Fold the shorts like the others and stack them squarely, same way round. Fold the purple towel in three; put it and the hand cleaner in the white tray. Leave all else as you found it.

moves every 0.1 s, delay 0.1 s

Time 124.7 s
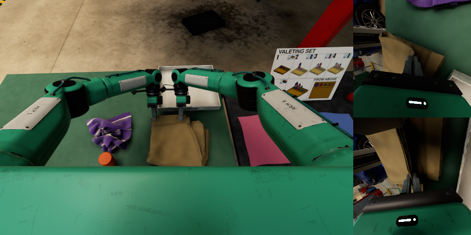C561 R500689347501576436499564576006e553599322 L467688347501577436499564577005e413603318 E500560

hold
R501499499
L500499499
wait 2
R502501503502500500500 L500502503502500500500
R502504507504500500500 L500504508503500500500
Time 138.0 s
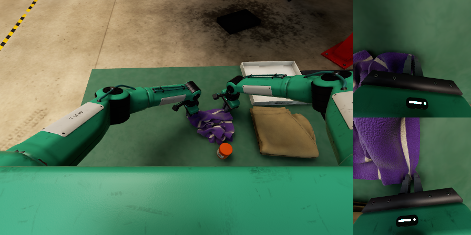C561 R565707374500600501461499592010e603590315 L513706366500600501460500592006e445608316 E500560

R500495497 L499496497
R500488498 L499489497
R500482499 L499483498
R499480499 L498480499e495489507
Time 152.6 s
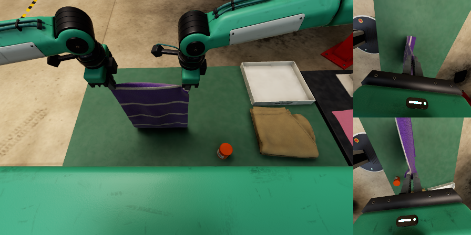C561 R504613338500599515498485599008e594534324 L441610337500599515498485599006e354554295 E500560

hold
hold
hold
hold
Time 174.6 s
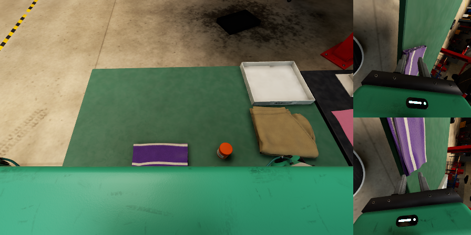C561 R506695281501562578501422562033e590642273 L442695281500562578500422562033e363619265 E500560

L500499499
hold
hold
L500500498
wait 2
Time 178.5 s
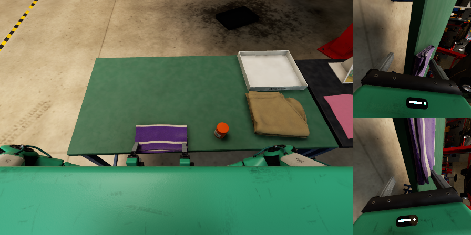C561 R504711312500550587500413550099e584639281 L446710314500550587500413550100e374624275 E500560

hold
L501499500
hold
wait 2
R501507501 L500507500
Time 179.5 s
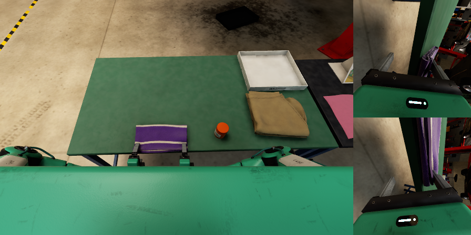C561 R504716313500550587500413550100e582640280 L446715314500550587500413550100e376626275 E500560

R501504499 L500503500
hold
hold
hold
L501501499
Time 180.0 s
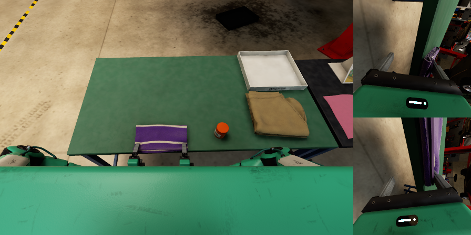C561 R504717313500549587500413549100e582641280 L446716314500550587500413550100e377627276 E500560

R501500498 L501502498
R501500495 L500501495
R501501492e499501501 L500500492
R501501490 L501500490
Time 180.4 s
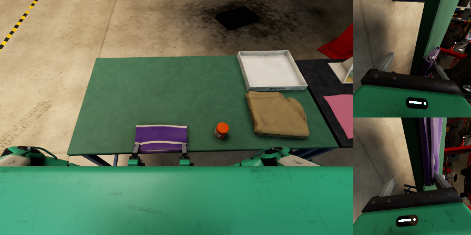C561 R504716312500549587500413549100e582641279 L446716313500549587500413549101e377627275 E500560

R500500489 L501500489
R500501489 L500500489
R501501489 L500500490
R501501489 L500500490
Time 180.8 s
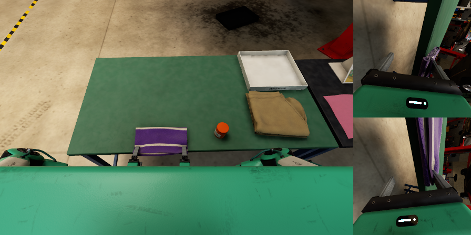C561 R504716309500549587500413549100e582641278 L446716309500549587500413549101e376628273 E500560

R501501490 L500500491
L500500494
hold
hold
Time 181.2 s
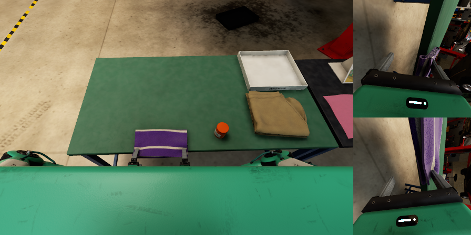C561 R504716306500549587500413549100e582642277 L446716307500549587500413549101e376628272 E500560

hold
R500494500499500500485 L501494500500500500485
R500489502499500500472 L501489502500500500472
R501489504 L500489503e496493506
R501492503500500500481 L500492503499500500485
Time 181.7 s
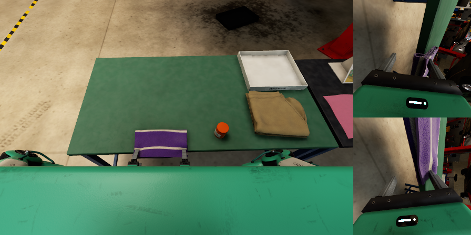C561 R504713307500550587500413550072e583641278 L446713308500549587500413549073e375627273 E500560

R501494503 L501493503
R501494503500500500488 L500494502500500500487
R500493503 L500494503
R500494503499500500487 L500494503500500500487
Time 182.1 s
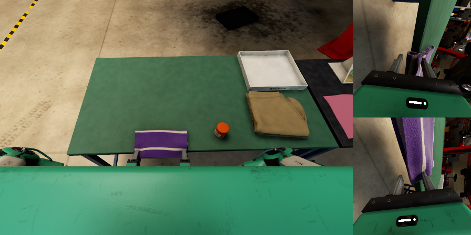C561 R504711308500549587500413549049e584640279 L446710309500549587500413549048e374625274 E500560

R500494504 L501493504
R501494503e501496506 L500495503
L500496502
hold
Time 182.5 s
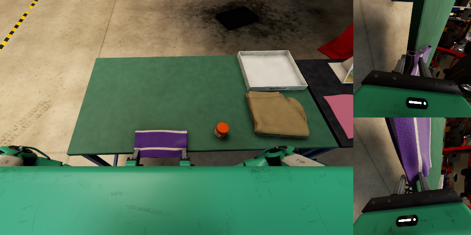C561 R504708310500550587500413550036e585639281 L446708311500549587500413549036e373624275 E500560

L501499499
hold
R500499499500500500496 L501499499500500500496
hold
R500497499500500500491 L500497499500500500495
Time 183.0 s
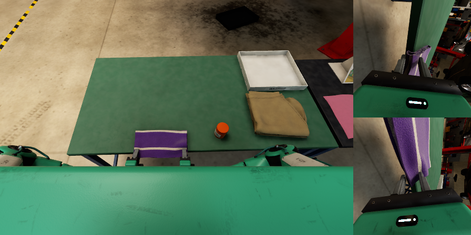C561 R504708310500550587500413550032e585639281 L446708311500550587500413550032e373624275 E500560

R501497499 L500496499
R501497499500500500496 L500497499500500501494
R501497499 L501497499
R501497499 L501496499500500500500
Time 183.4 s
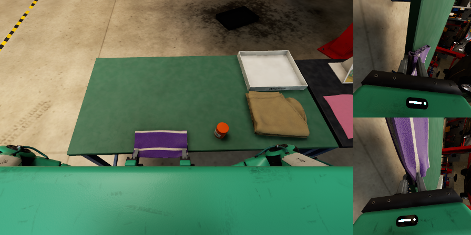C561 R504707310500550587500413550022e585639281 L446707310500550587501413550024e372624275 E500560

hold
hold
hold
R500498500501500500505 L501498500500500500505
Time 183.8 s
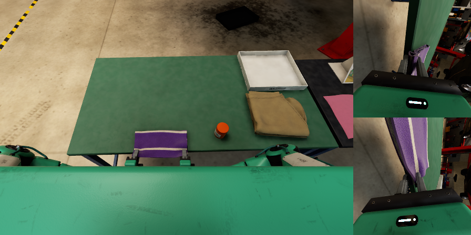C561 R504707310500550587500413550022e586639281 L446706310500550587500413550023e372623274 E500560

R500497501500500500510 L501497500500500500509
R500497501500500500500 L500497501
R501497500 L500497500
R501496497 L500496498
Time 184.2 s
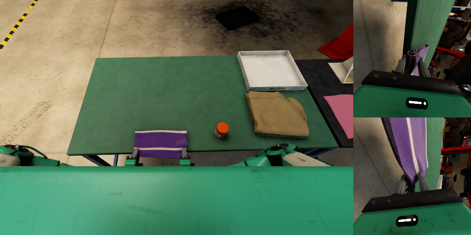C561 R504706310500550587500413550032e586638281 L446705311500550587500413550032e372623274 E500560

R501495495 L500496495
R500495494 L500495493
R500496494 L501495493
R500497496
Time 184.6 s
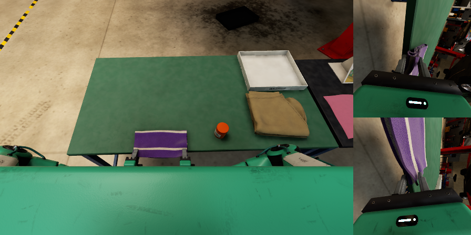C561 R504704308500550587500413550032e586638281 L446703309500550587500413550032e371622274 E500560

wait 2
R501500499
L500499499
hold
R500499499500500500495 L500499499500500500495
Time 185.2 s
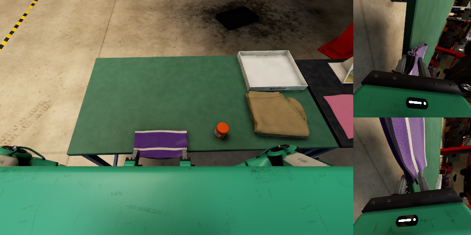C561 R504704308500550587500413550032e586639281 L446703308500550587500413550032e371622274 E500560

R500500499 L501500498
R500501498500500500495 L501501498501500500495
R501502498 L501502498
R501502497500500500495 L500502498500500500495
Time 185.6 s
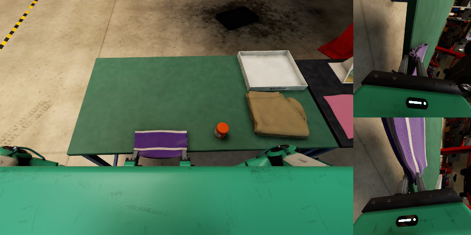C561 R504704307500550587500413550022e586639280 L446704308500549587500413549022e371623273 E500560

R501502497 L500502497
R500502498500500500495 L500502497500500500495
R500502498 L501502498
R500501498500500501495 L501501499500500500495
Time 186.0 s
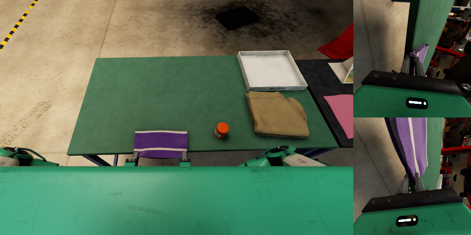C561 R504705307500550587500413550016e586639280 L446705307500550587500413550015e371624273 E500560

L501500499
R501500499500500500495
hold
L500500499500500500496
Le502500504
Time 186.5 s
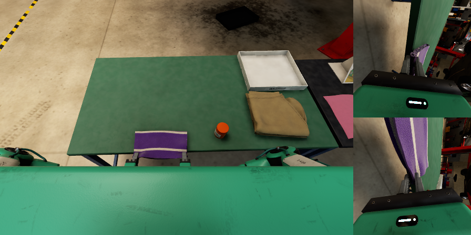C561 R504706306500550587500413550015e586639279 L446705307500550587500413550013e371624273 E500560

L500499499500500501505
L501499499
hold
hold
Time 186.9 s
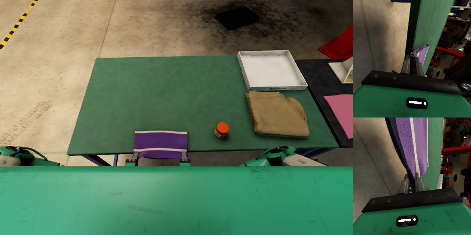C561 R504706306500550587500413550015e586639279 L446705307500549587501413549012e372624274 E500560

R501490502499500500500e502495507 L500490502498500500500
R501481505498500500500 L500481505497500500500
R500478507497500500500 L501477507497500500500
R500478508497500500500 L501477508497500500500
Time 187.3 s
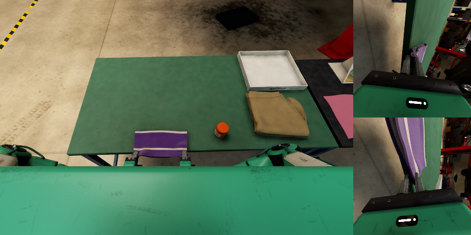C561 R504701308500552585500415552015e588637283 L446700309500552585501415552012e369620275 E500560

R501476510497501500500 L501475510497500500500
R501475512496501500500e507489513 L500474512496500500500e490483510
R500474514496500500500e507487515 L501474514496500500500e491482511
R500475514496500500500e507487514 L501475515496500500500e492482510
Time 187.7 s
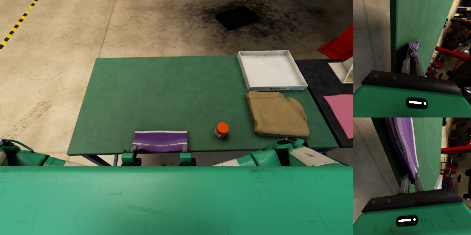C561 R504690313500557582500418557015e591632288 L446690314500557582501418557012e364613278 E500560

R501475514496500501500e507488512 L501475514496500500500e492483509
R501474513496500501500e507488512 L500474513496500500500e492482508
R501473513496500500500e505487512 L501473513496500500500
R501472514496500500500e504487513 L501472514496500500500
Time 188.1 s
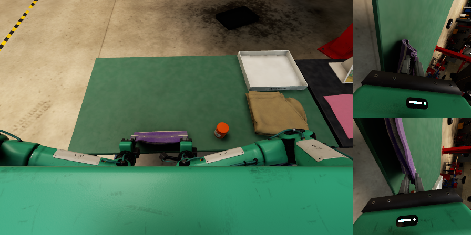C561 R504680319500562578500422562015e594627293 L446679320500562579501421562012e361605282 E500560

R501473515496501500505e504487513 L500473515495500500500
R500473515496501500500 L500473515495500500500
R500472515496500500500 L501472515496500500500
R501472513496500500500 L501471513496500500500
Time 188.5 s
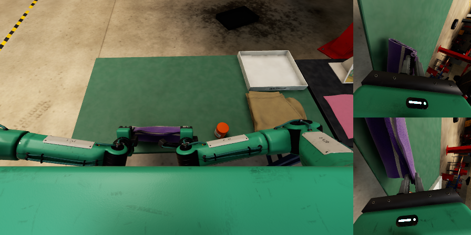C561 R504668326500567574500426567015e596621298 L446667326500567574501426567012e358598285 E500560

R501467509496500500500 L501467509496500500500
R500463505496500500500e501485514 L501463505496500500500e495478508
R500461503496500500500e499484515 L501461503495499500500
R500461503496501500500e498486514 L501461503495499500500
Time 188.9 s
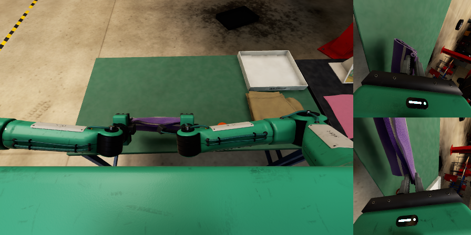C561 R504654330500572570500430572015e596615303 L446653330500572570501430572012e356589288 E500560

R501461503495501500500e497486513 L501461503496500500500
R501463502496500501500 L500463503496500500500
R500477501498500500500 L501477501
L501492499
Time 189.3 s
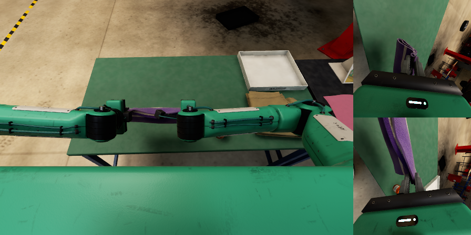C561 R504638331500576565500435576015e595610308 L446638332500576565500435576012e354581290 E500560

R501499499
hold
R501499499
hold
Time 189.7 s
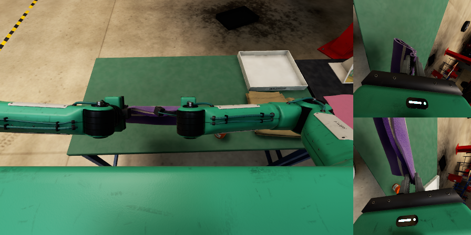C561 R504638331501576565500435576015e595610308 L446637332500576565500435576012e354581290 E500560

hold
hold
L501499499
hold
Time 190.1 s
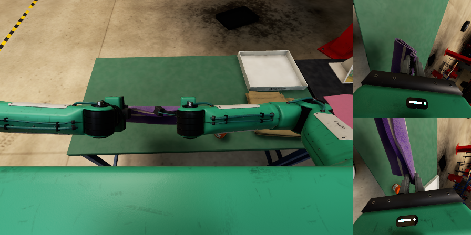C561 R504638331501576565500435576015e594610308 L446637332500576565500435576012e354581290 E500560

hold
hold
hold
hold
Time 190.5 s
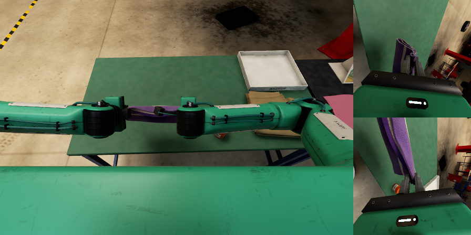C561 R504638331501576565500435576015e594610308 L446637332500576565500435576012e354581290 E500560

hold
hold
hold
hold
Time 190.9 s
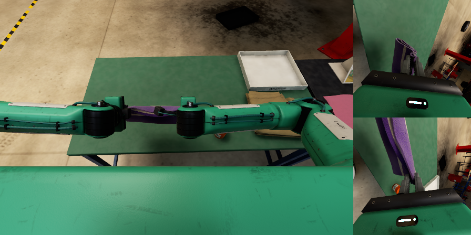C561 R504638331501576565500435576015e594610308 L446637332500576565500435576012e354581290 E500560

hold
hold
hold
hold
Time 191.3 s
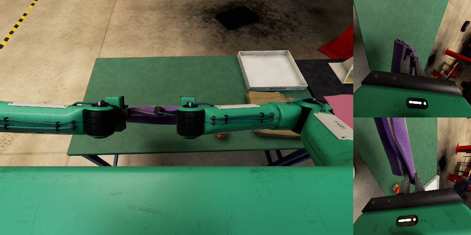C561 R504638331501576565500435576015e594610308 L446637332500576565500435576012e354581290 E500560

B501497500
B502491500
B504483500
B505476501
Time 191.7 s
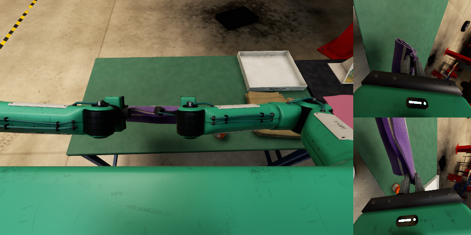C561 R504638331501576565500435576015e597610308 L447637332500576565500435576012e357581290 E500560

B507470501
B508464501
B510458501
B511453501
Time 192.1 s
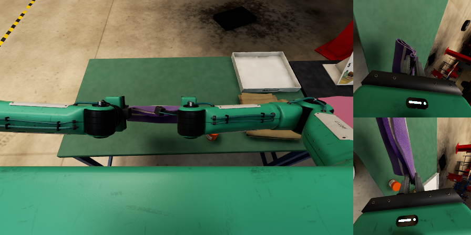C561 R504638331501576565500435576015e598610309 L447637332500576565500435576012e357581291 E500560

B512448501
B512443501
R502499499500500501500 B513439501
B514436501
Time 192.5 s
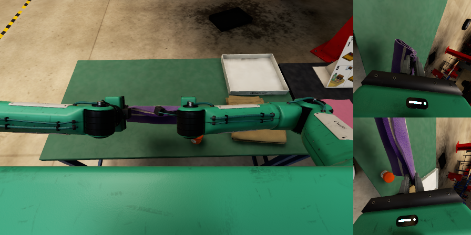C561 R504638331501576565500435576015e599610308 L447637332500576565500435576012e359581291 E500560

B515433501
B516431501
B516430501
B516429502
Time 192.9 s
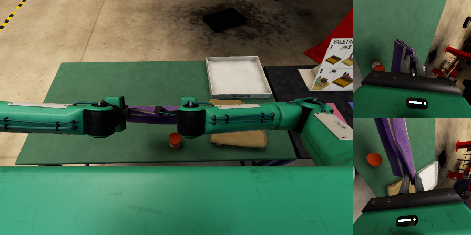C561 R504638331500576565500435576015e599610309 L446637332500576565500435576012e358581291 E500560

R501499498 B516428502
R501499498500500500500 B516429501
B515431501
B515433501
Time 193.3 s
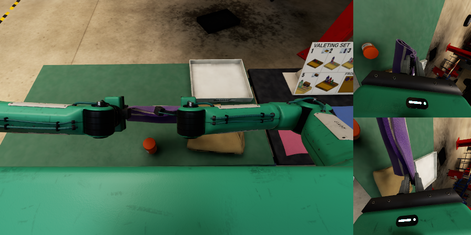C561 R504638331500576565500435576015e598610309 L446637332500576565500435576012e358581290 E500560

R500499499 B514435501
B514439501
B513443501
B512447501
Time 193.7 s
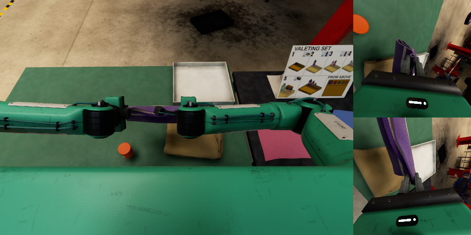C561 R504638331500576565500435576015e597610308 L446637332500576565500435576012e357581290 E500560

B511452501
B510457501
B508464501
B506469501
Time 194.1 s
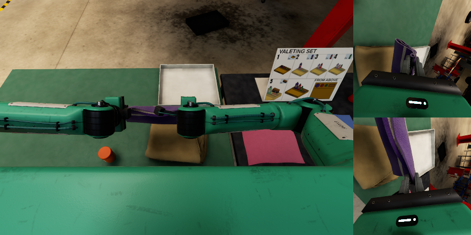C561 R504638331500576565500435576015e596610308 L446637332500576565500435576012e355581290 E500560

B505476501
B504483500
B503490500
hold
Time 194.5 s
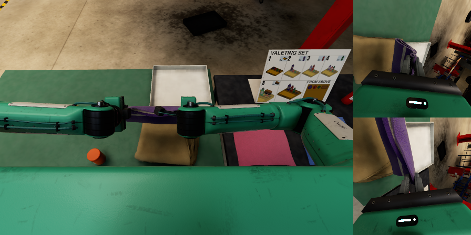C561 R504638331500576565500435576015e594610308 L446637332500576565500435576012e354581290 E500560

hold
hold
hold
hold
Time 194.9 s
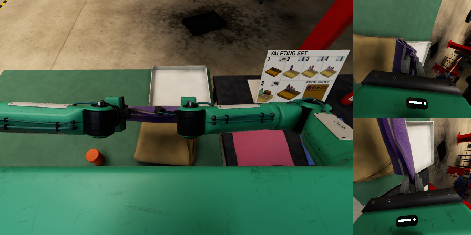C561 R504638331500576565500435576015e595610308 L446637332500576565500435576012e355581290 E500560

hold
hold
hold
hold
